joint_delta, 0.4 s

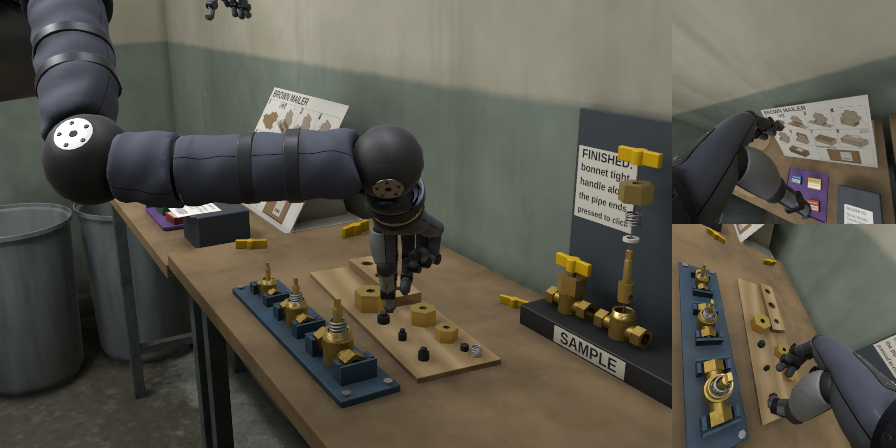R joints -41 32 72 77 88 -84 -79, 124 -661 104, 5 2 -100, 98 22 5, 34, tips 15 22 125, 24 71 126, 6 71 125, -10 40 66, -21 39 60. L joints 93 0 -73 79 53 -98 71, 580 -94 427, 0 0 -100, -100 0 0, 96, tips 15 12 123, 21 -106 124, 4 -106 125, -13 -107 122, -28 -104 102. Torso joints 853. Base. Camera -624 -1000 448, 83 47 -30, 48 -88 -3

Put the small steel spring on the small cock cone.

R565485477493377666714500t500500500i500500500m500500500r500500500l500500500
